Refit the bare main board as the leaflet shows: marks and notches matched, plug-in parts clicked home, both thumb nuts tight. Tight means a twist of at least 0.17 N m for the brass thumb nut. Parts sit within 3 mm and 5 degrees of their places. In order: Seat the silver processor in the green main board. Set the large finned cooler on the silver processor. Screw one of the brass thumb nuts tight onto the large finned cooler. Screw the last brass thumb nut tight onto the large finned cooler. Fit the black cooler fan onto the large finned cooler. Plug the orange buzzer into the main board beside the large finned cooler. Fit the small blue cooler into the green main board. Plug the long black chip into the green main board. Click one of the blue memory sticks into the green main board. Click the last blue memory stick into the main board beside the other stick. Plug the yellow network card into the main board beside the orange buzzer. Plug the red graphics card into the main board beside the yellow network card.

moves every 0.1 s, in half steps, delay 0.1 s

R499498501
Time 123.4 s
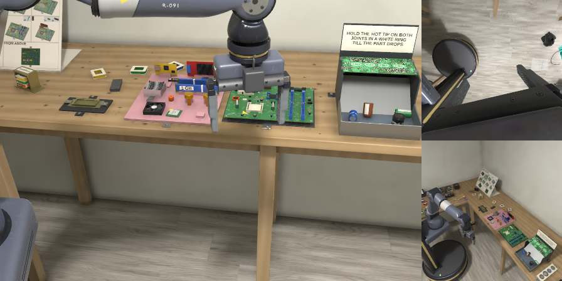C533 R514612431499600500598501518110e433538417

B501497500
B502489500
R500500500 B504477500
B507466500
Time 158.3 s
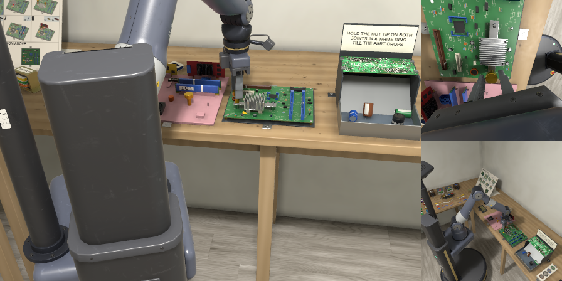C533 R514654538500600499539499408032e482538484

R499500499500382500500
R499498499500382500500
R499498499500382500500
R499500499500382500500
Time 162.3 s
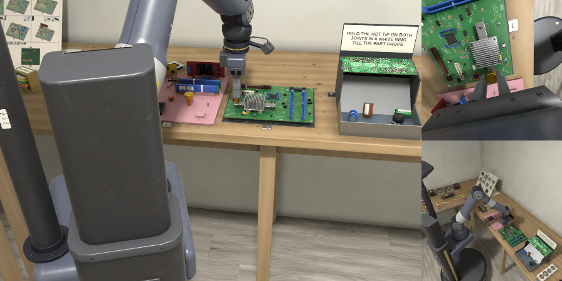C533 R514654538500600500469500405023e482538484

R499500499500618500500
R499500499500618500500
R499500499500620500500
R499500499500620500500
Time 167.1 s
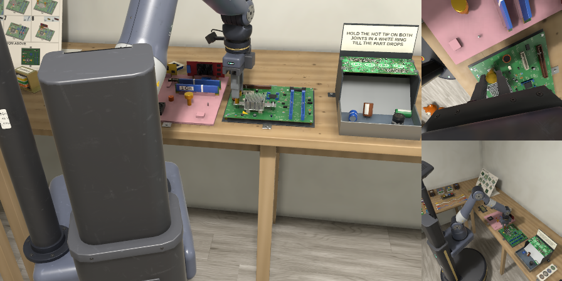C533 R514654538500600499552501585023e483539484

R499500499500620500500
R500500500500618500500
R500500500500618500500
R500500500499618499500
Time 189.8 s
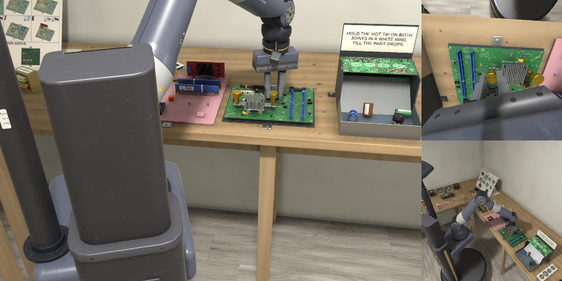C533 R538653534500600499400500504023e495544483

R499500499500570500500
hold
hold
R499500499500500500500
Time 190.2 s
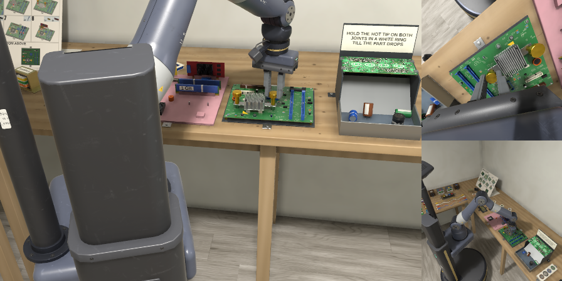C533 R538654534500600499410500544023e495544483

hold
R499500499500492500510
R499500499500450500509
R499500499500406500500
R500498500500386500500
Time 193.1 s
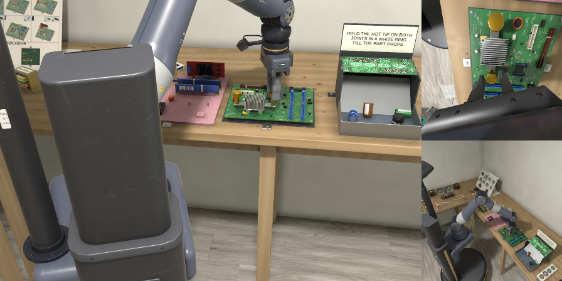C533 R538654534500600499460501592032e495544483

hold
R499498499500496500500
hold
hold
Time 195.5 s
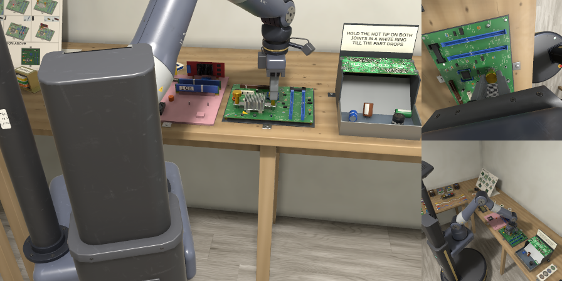C533 R538654534499600499472499404023e495544483

R499500499499618499500
R499500499500618500500
R499500499500618500500
R499500499500620500500
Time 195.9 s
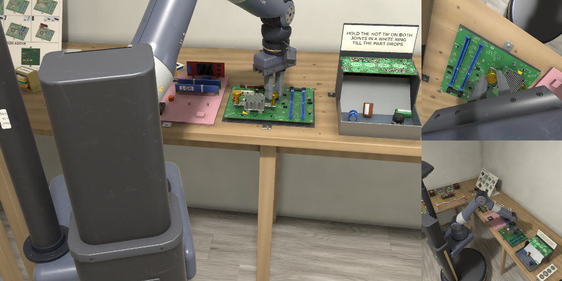C533 R538654534500600499408500461023e495544483

R499500499500620500500
R499500499500610500500
R499498499500570500500
R499498499500524500500
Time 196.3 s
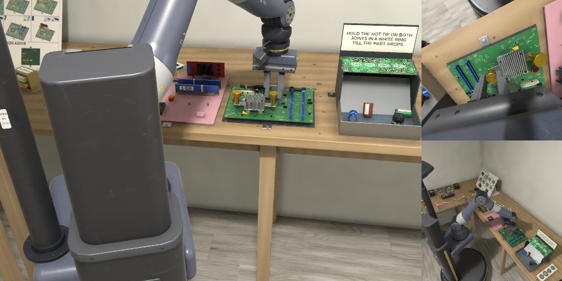C533 R538654534500600499409500541023e495544483

hold
hold
R499498499500450500510
R499498499500400500509
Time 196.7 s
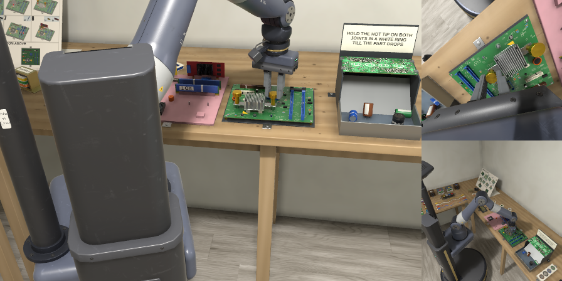C533 R538654534500600499409500541024e495544483

R499500499500384500500
R499500499500382500500
R499498499500382500500
R500498500500380500500
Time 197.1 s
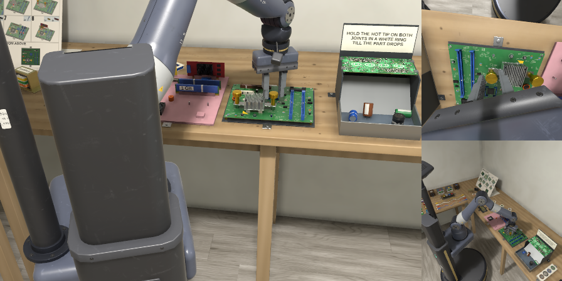C533 R538654534500600499410499457032e495544483

R500498500500380500500
R500500500500380500500
R499500499500384500500
R499500499500382500500
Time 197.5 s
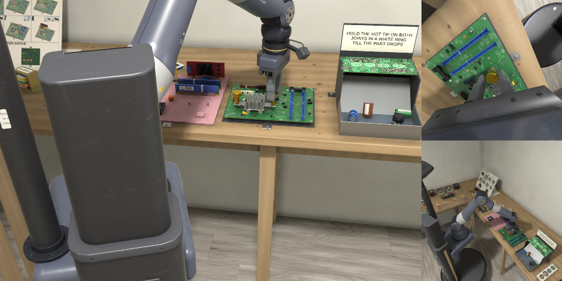C533 R538654534500600499477499403032e495544483

R499498499500380500500
R499498499500382500500
R500498500500382500500
R500498500500380500500
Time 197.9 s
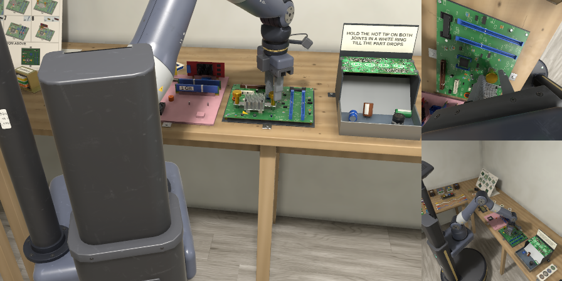C533 R538654534500600499561499421032e495544483

R499500499500382500500
R499500499500380500500
R500498497500382500500
R501498499500382500500
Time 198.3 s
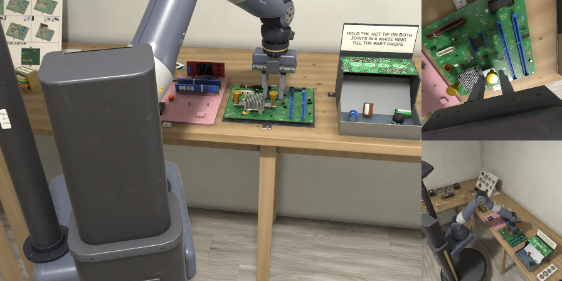C533 R538654534500600500600500499032e495544483

R500498500500382500500
R499500499500382500500
R499500499500382500500
R499500499500380500500
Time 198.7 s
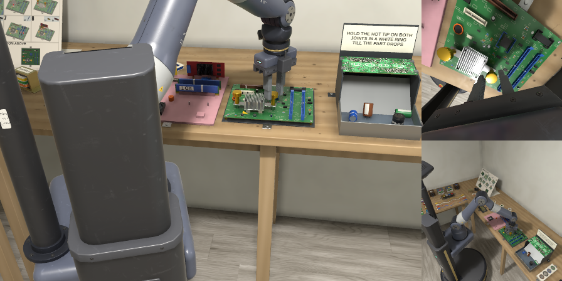C533 R538654534500600499564501577032e495544483

R500498500500380500500
R499498499500380500500
R499500499501382499500
R499500499501388499500
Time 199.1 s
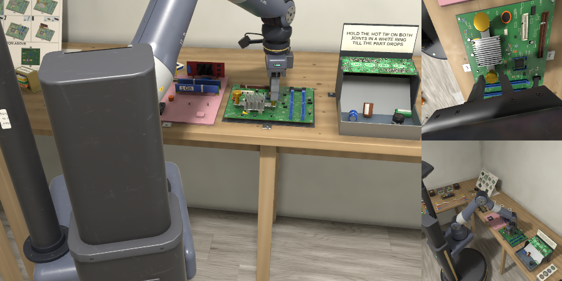C533 R538654534499600499481501598032e495544483

R500498500500430500500
R500498500500476500500
hold
hold
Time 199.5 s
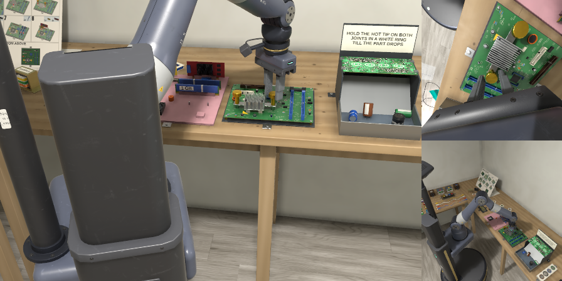C533 R538654534500600499441500581032e495544483

R499498499500552500468
R499498499500600500500
R499500499500616500500
R499500499500618500500
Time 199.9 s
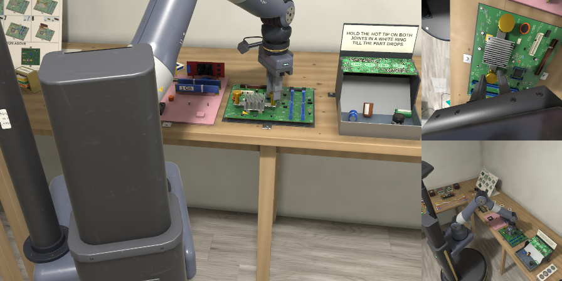C533 R538654534500600499485501599023e495544483

R499500499500620500500
R499500499500618500500
R499500499500620500500
R499500499500618500500
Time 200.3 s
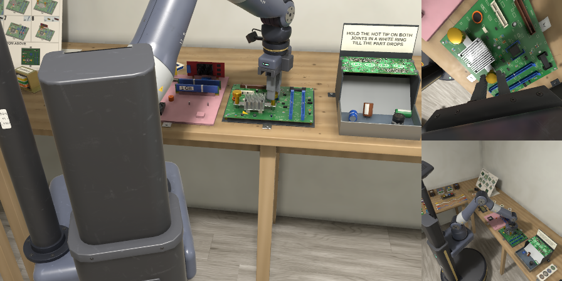C533 R538654534500600499568501574023e495544483

R499500499500620500500
R499500499500620500500
R499500499500618500500
R499500499500618500500
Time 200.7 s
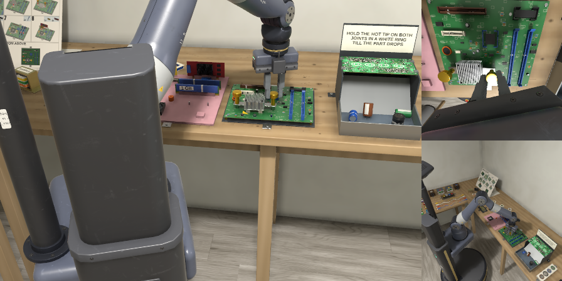C533 R538654534500600499600500493023e495544483

R499500499500618500500
R499500499500618500500
R499500499500620500500
R499500499500620500500
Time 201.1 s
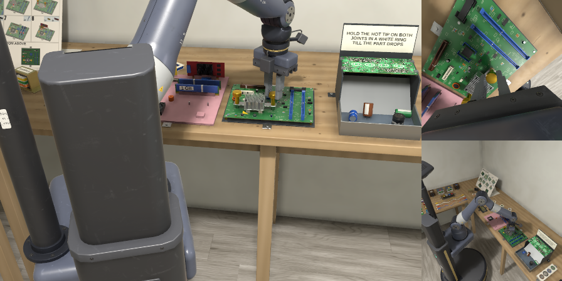C533 R538654534500600499558500419023e495544483

R499500499500622500500
R499500499500614500500
R499500499500588500500
R499500499500556500500
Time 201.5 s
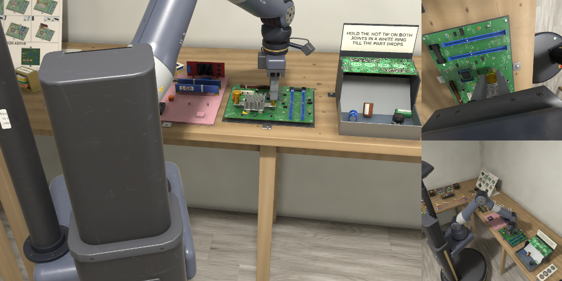C533 R538654534500600499477499403023e495544483

R499500499500542500500
R499500499500540500500
R499500499500540500500
R499500499500546500500
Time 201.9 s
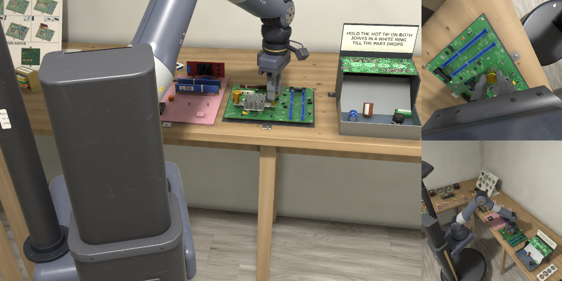C533 R538654534500600499446499416023e495544483

R499500499500572500500
R499500499500602500500
R499500499500618500500
R499500499500614500500
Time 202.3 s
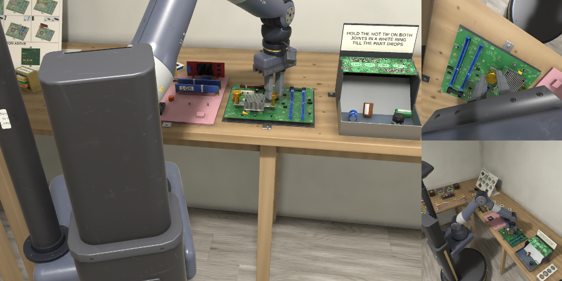C533 R538654534500600499408500462023e495544483

R499500499500586500500
R499500499500558500500
R499500499500544500500
R499500499500540500500
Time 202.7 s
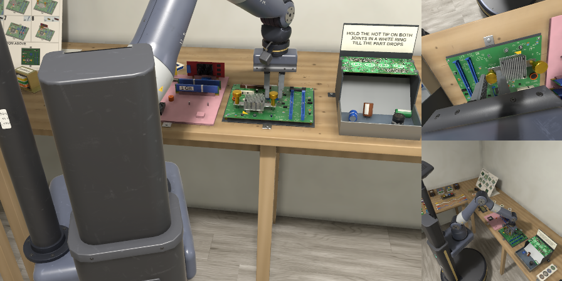C533 R538654534500600499402500518023e495544483

R499500499500540500500
R499500499500538500500
R499500499500524500500
hold
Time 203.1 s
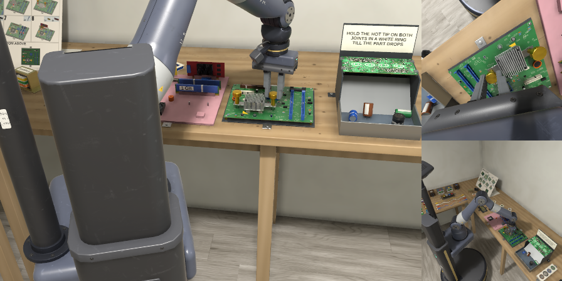C533 R538654534500600499410500544023e495544483

hold
R499500499500460500510
R499500499500416500509
R500498500500398500500
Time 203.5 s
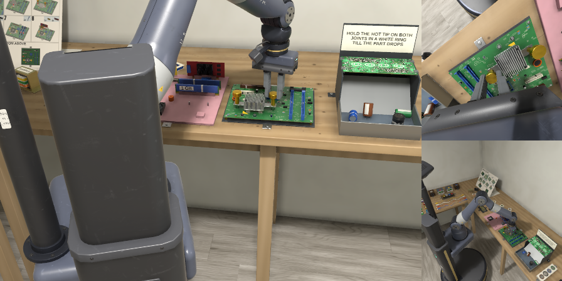C533 R538654534500600499403500525031e495544483

R500498500500398500500
R500498500500400500500
R500500500500398500500
R499498499500396500500
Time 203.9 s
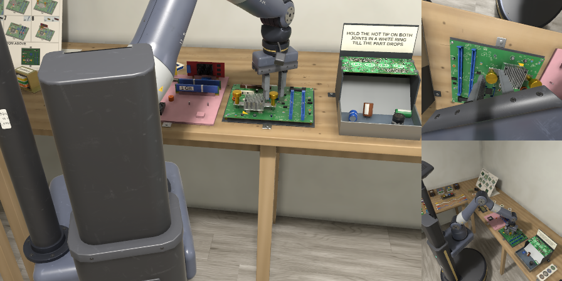C533 R538654534500600499413500451032e495544483

R499498499500398500500
R499498499500398500500
R500500500500398500500
R500500500500396500500
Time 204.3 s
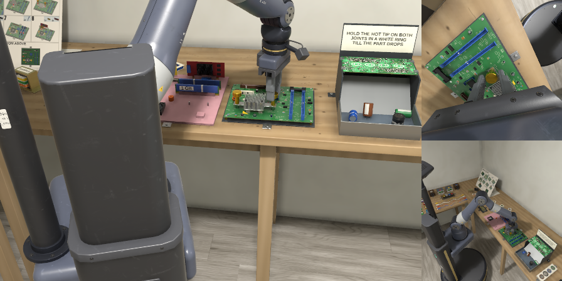C533 R538654534500600499471499404032e495544483

R500498500499398501500
R499498499499400501500
R499500499500404500500
R499500499500438500500
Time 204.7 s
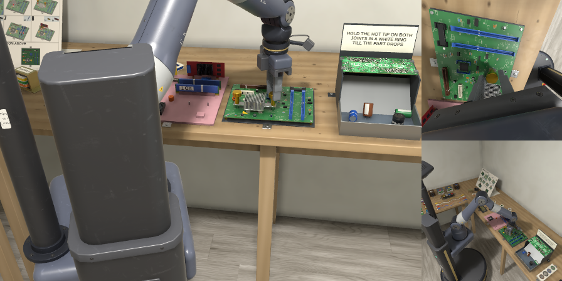C533 R538654534500600499545499411032e495544483

hold
hold
hold
R499498499500542500468
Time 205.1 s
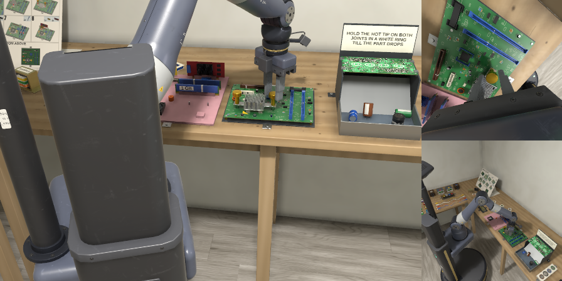C533 R538654534500600499561499421032e495544483

R499500499501582499500
R500500500501598499500
R500500500500600500500
R499500499500602500500
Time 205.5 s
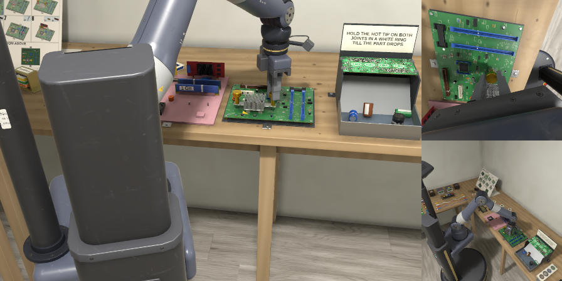C533 R538654534500600499508499400023e495544483

R499498499500600500500
R499500499500600500500
R499500499500602500500
R499500499500602500500
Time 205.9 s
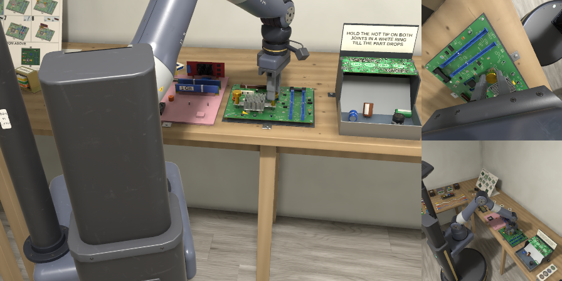C533 R538654534500600499438499421023e495544483

R499500499500602500500
R499500499500602500500
R499500499500596500500
R499500499500562500500
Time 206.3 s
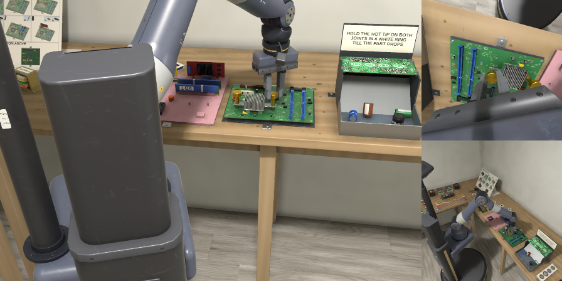C533 R538654534500600499401500484023e495544483

R499500499500524500500
R499500499500506500500
hold
R499498499500502500510
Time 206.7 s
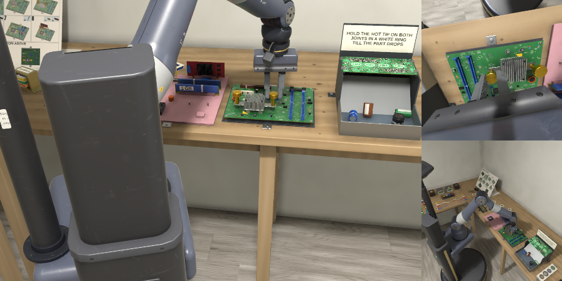C533 R538654534500600499400500502023e495544483

R499498499500502500508
hold
hold
R500496500
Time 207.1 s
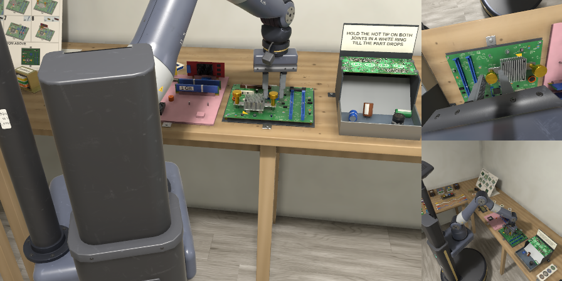C533 R538654534500600499400500503031e495544483

R500490500
R499480499
R494474500500498500500
R484474501500492500500
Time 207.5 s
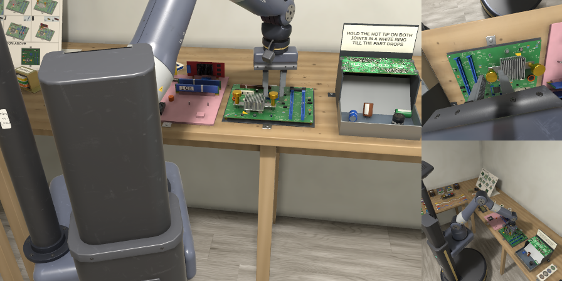C533 R538651534500600499400500503031e494542482

R453486502500476500500
R418494504500458500532
R391498507500444500500
R378498508500436500500
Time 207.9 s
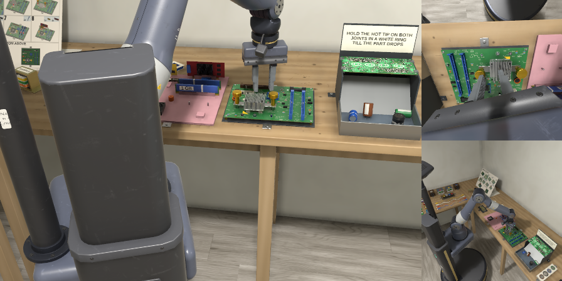C533 R525649535500600499402500480035e485537480

R371500506500434500500
R369498507500434500500
R369498507500434503500
R372500507500434503500
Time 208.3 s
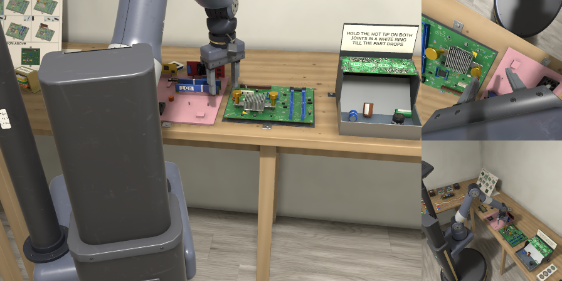C533 R497648536501600499424500435063e472533479

R372506507501434501500
R371514509500434500500
R375534507499436501500
R388550507500442503500
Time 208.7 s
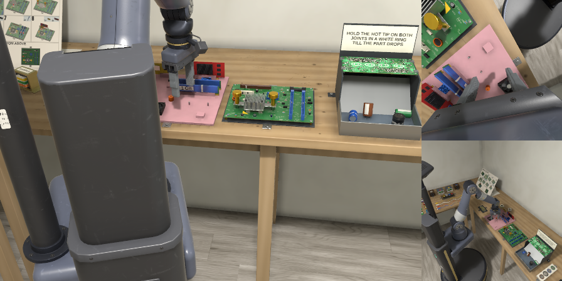C533 R470651538501600499464500407063e460532481

R423546504500460503500
R456530502501478501500
R484514501501490501500
hold
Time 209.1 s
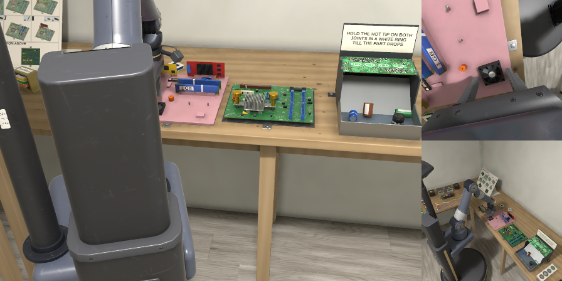C533 R455659539501600499490499401063e456535486

hold
R500498500
R500500500
R501508499500502500500
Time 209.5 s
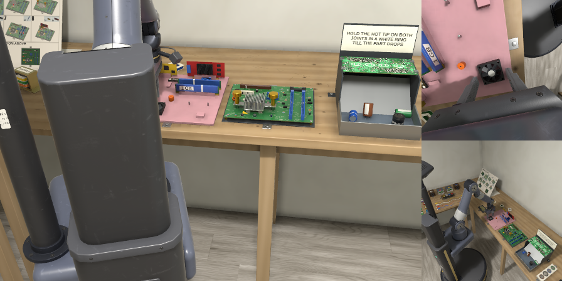C533 R455659539500600499490499400063e456535486

R501516499
R501522499
R500522500
R500514500
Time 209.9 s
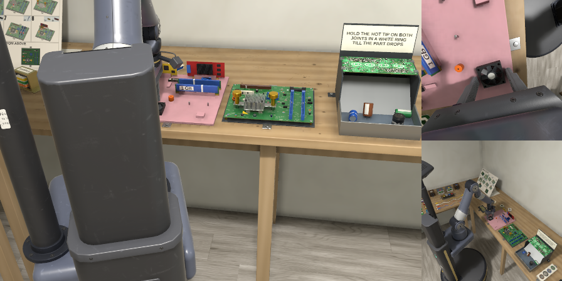C533 R455664539500600499490499401063e456537489

R500506500
R501502499
hold
hold
R501498499500500500479
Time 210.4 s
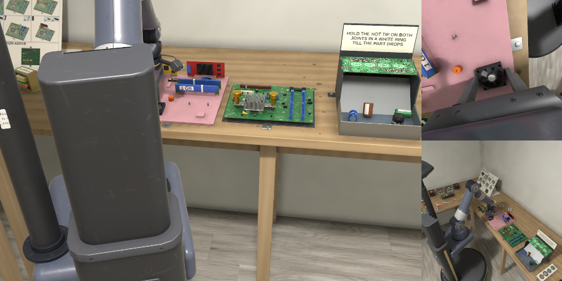C533 R455665539500600499490499401063e456538490

hold
hold
R499500499
hold
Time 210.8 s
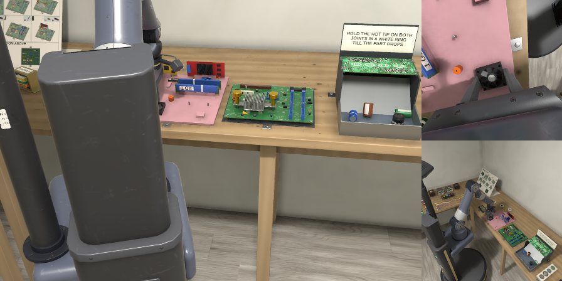C533 R455665539500600499490499401053e456538490

hold
hold
hold
R501500499
hold
R503502500
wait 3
R503488497
